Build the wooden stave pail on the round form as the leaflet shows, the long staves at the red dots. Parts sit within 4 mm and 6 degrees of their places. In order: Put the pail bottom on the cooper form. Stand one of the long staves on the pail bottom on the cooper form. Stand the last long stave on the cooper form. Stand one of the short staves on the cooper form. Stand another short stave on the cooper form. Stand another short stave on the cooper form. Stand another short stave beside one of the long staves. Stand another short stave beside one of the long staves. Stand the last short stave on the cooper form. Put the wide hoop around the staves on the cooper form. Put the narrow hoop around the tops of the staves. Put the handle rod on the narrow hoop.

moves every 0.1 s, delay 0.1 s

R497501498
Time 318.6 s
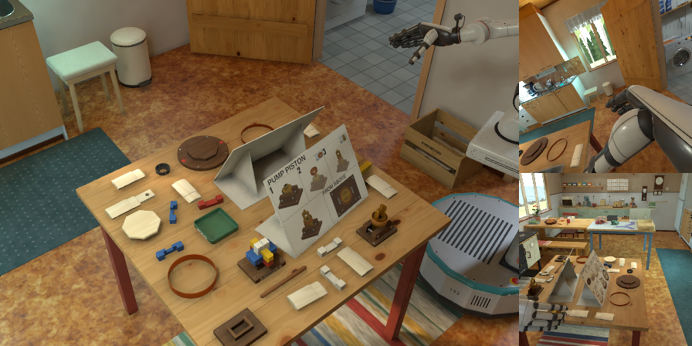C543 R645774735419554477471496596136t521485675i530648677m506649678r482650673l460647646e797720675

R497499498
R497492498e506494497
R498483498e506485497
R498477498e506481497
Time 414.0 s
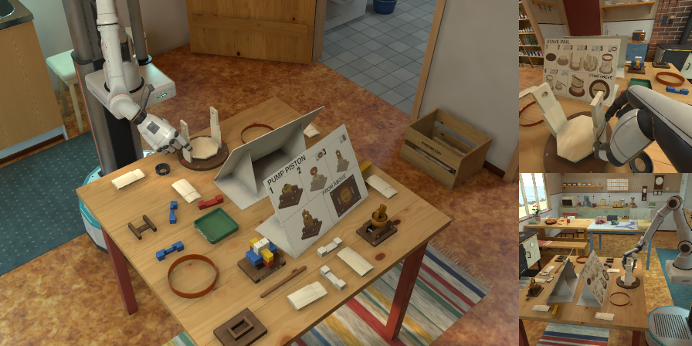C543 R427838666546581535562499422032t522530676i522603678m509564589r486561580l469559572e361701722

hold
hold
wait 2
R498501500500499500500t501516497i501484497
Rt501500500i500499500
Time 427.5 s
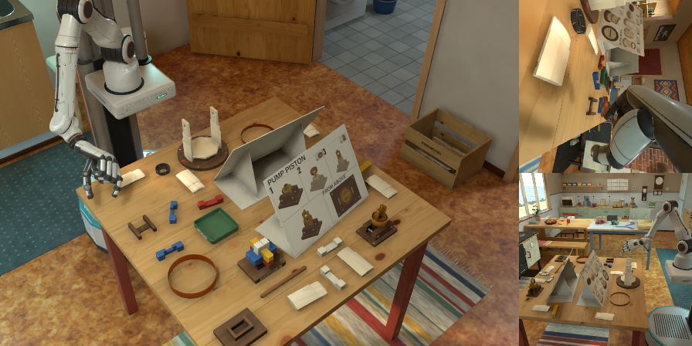C543 R358838596502560420599489495042t521522677i521610678m509562605r486557594l470556585e339713704

R468494485497511501500
R480495492498508501500
R490497496
hold
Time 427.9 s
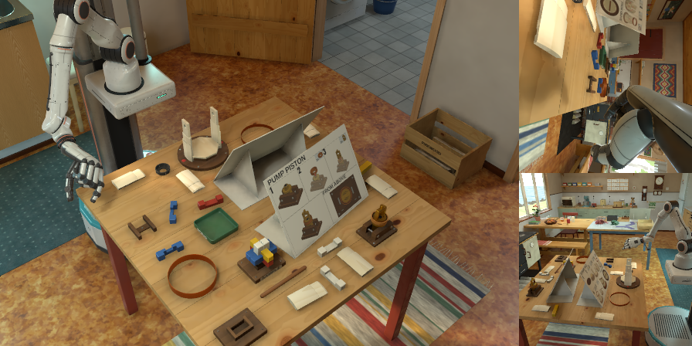C543 R345835590490557418598489481042t521522677i521610678m509562605r486557594l470556585e336714704

hold
hold
B500501500
B502506500
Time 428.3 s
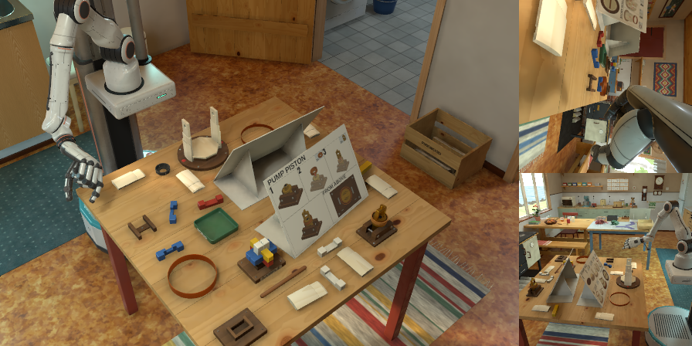C543 R345835590490557418597490480042t521522677i521610678m509562605r486557594l470556585e336713705

B505516500
B509529500
B512540500
B515549500
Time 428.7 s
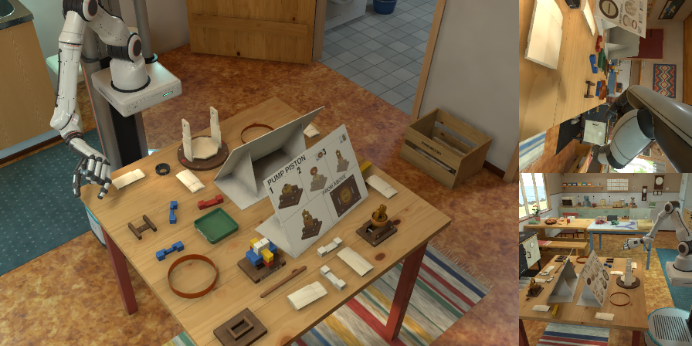C543 R354834594490556418598489481042t521522677i521610678m509562605r486557594l470556585e342714707

B516555500
B518559500
B518561500
R498501500 B518560500
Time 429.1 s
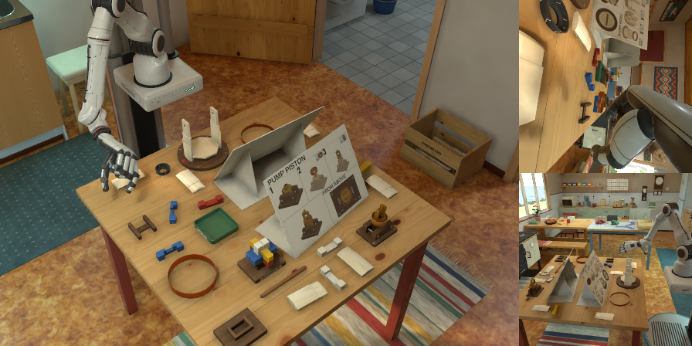C543 R378835603490557418598490481042t521522677i521610678m509562605r486557594l470556585e365714715

B517557500
B514550499
B511542499
B509533500
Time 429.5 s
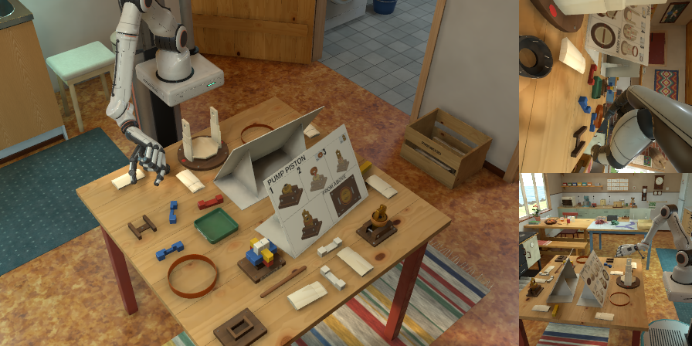C543 R400835612489557418597490480042t521522677i521610678m509562605r486557594l470556585e390714724

B507522501
B504510501
hold
hold
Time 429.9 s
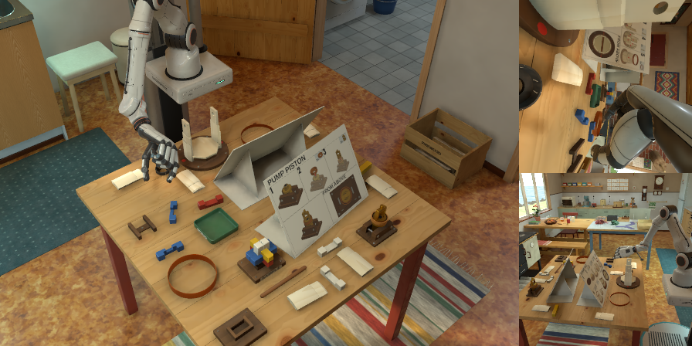C543 R409835615489557418598490480042t521522677i521610678m509562605r486557594l470556585e400714728

hold
hold
R497500505500502500500
R493502509499505499500
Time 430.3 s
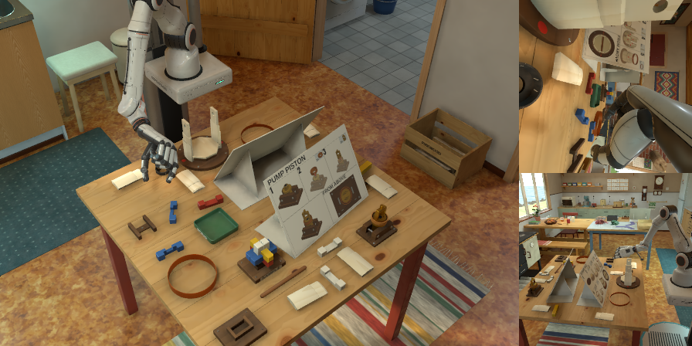C543 R408835615489557418597490480042t521522677i521610678m509562605r486557594l470556585e400714728

R487503516499509498500
R481503521498513499500
R478502525497516500500
R476503528497518501500
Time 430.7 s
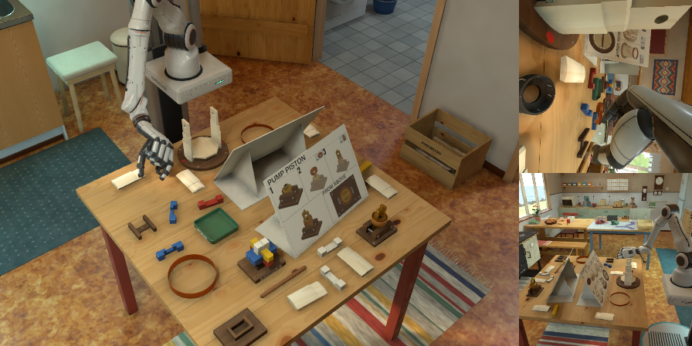C543 R401837623478555420593487465042t521522677i521610678m509562605r486557594l470556585e400712731

R476504527498518504500
R478507526499517506500
R481511523501517506500
R481515521502517507500
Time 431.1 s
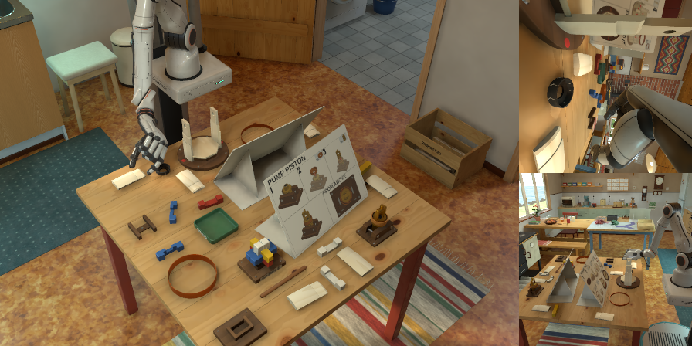C543 R390839635455552427581490443042t521522677i521610678m509562605r486557594l470556585e401710735

R483518519503516506500
R484520517504515505500
R488519512503511503500
R493518508502508502500
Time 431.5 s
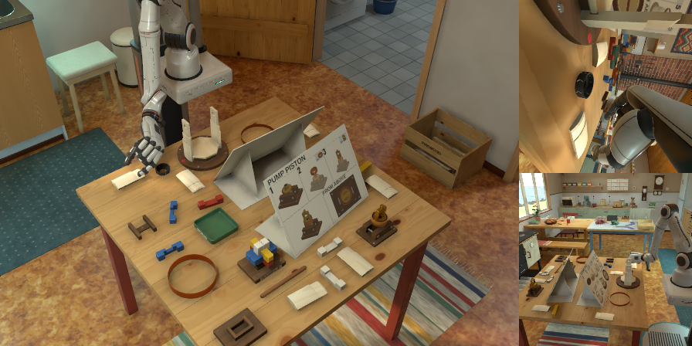C543 R381848643437551442567498426042t521522677i521610678m509562605r486557594l470556585e404711731

R497514505
R499509502501502501500
R500504501
hold
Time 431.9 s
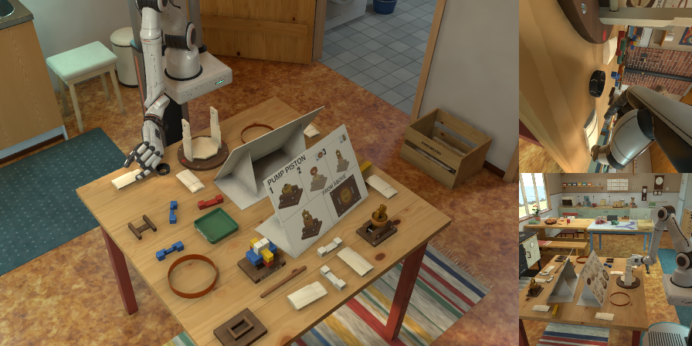C543 R379853645433551446563500422042t521522677i521610678m509562605r486557594l470556585e404715726

hold
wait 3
R500499500
R501498500
hold
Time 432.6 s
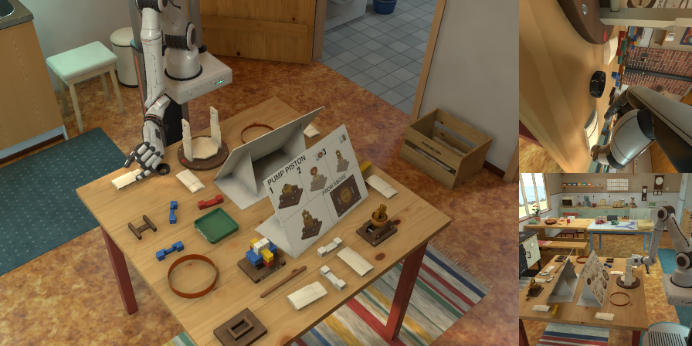C543 R380853645433552446563500422042t521522677i521610678m509562605r486557594l470556585e405715726

hold
hold
R500501501
R499503501
R499505501
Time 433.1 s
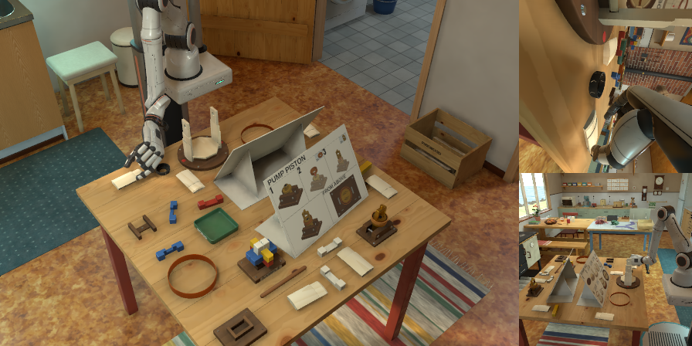C543 R380853645433552446563500422042t521522677i521610678m509562605r486557594l470556585e405715726

R500505501
R500505501500499500500
R499505501
R499505501
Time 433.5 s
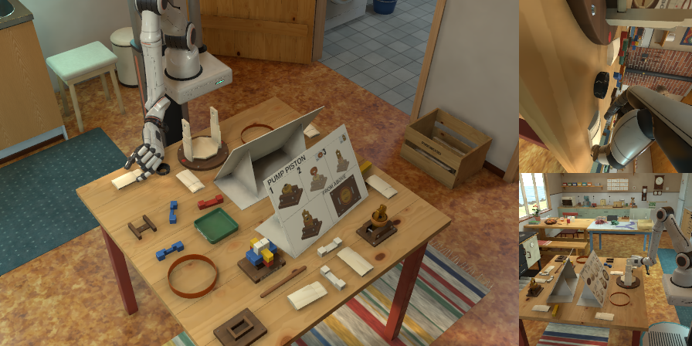C543 R380856645433552446563500422042t521522677i521610678m509562605r486557594l470556585e404717724

R500505500
R500505500
R500505501
R500504501
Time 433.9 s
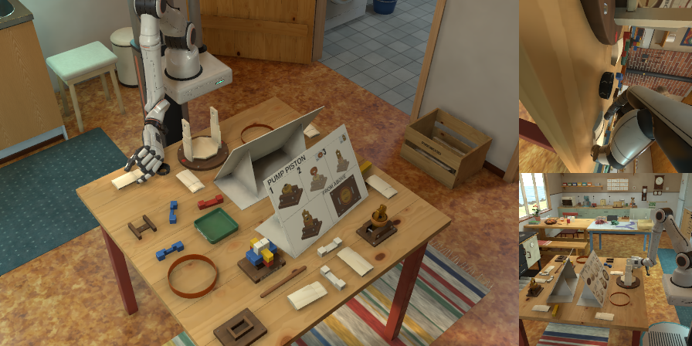C543 R379858645434552446563500423042t521522677i521610678m509562605r486557594l470556585e403719722

R500505501
R500505501
R500499501i501501500
hold
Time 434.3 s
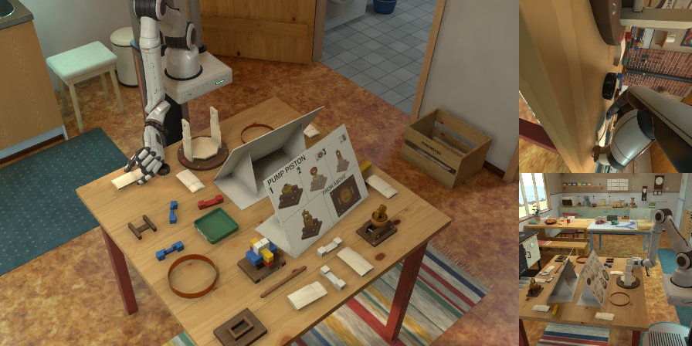C543 R379860645433551445563500423042t519522676i520610678m509562605r486557594l470556585e403721720

Rt503500500
Rt502500500
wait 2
Rt501505500i500496500
Rt501511500i500490500
Rt501513500i500488500
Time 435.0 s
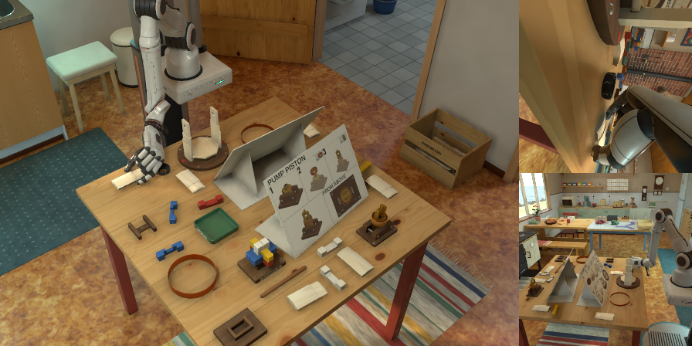C543 R379859645434551446563500423042t520523676i521610678m509562605r486557594l470556585e403720721

Rt501503500i500497500
Rt502513498i502487498m500500497r500500497l500500498
Rt503524494i503475494m500499495r500500496l501500496
Rt503530492i504470492r500500496
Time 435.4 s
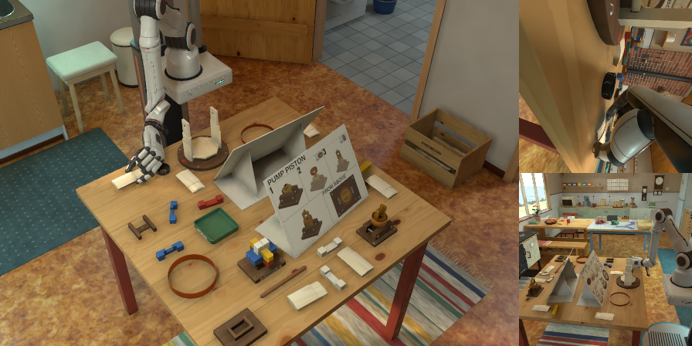C543 R379859645434551446563500423032t520530677i521604678m509562603r486557593l470556583e403720721

Rm500500495r500500496l501501496
Rt503531492i504469492m500500495r500500496l501501496
Rr500500496
Rm500500496r500501496l500501497
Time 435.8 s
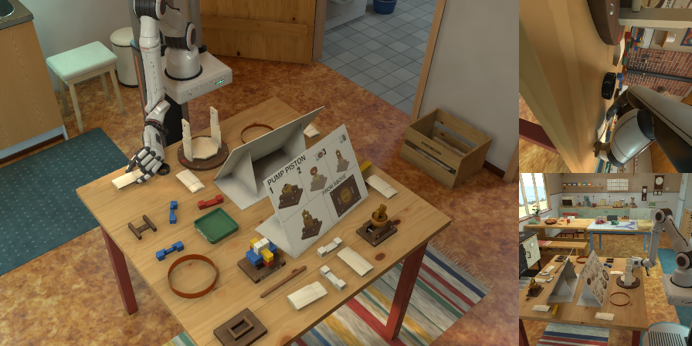C543 R379859645434552446563500423030t520531676i521603678m509561597r486557587l470557578e403720721

R500498501m500500496r500501496l500501497
R500494501
R499488500499500499500m500501497r499501496l500501497
R499481498498499496500
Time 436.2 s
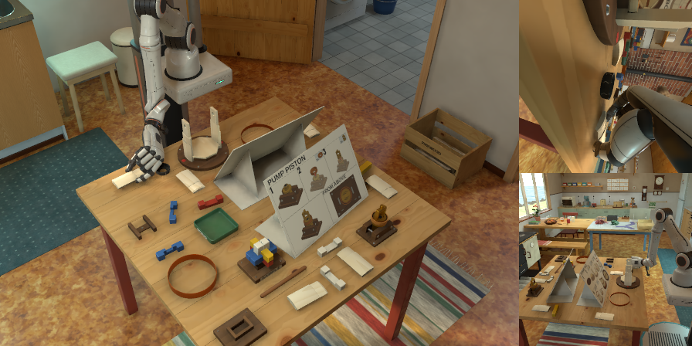C543 R379858645434552446563500423030t521531676i521603678m509561592r486558583l470558575e403719722

R499475496497498492500m500502498r499502498
R501471493496496489500
R506470490496493487500m500501498r500502499l500501499
R512469487495490485500
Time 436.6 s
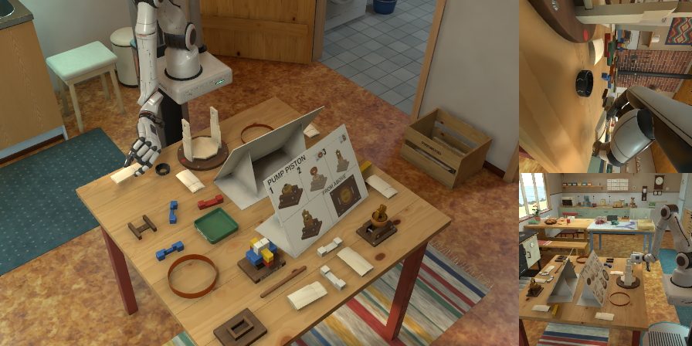C543 R380847642444557440566488426032t521531676i521603678m509563590r486560580l469559573e401713730

R518469486496488484500
R525469485497486485500
R530468486498484486500
R533470489500482488500
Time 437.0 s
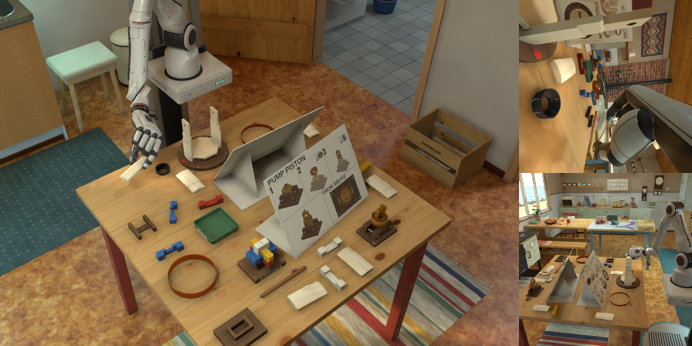C543 R391834635469563429574469440032t521531676i521603678m509564589r486560580l469560572e399707739

R535469491502480489500
R536471494504479491500
R536471497505478493500
R534474501507478496500
